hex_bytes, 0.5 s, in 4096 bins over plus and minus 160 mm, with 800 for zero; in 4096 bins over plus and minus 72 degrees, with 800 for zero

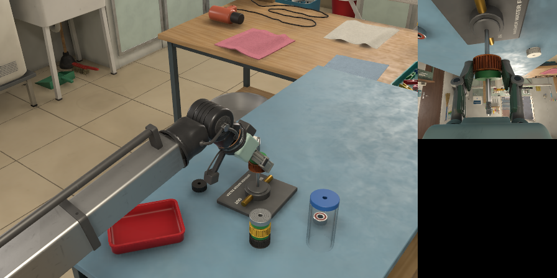R 88 678 957, 46 77 45, -70 0 72, 44. Base. Camera 788, -2 54 84, 100 4 0

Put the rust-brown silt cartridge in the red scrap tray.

51E81744A800800800A13800800800
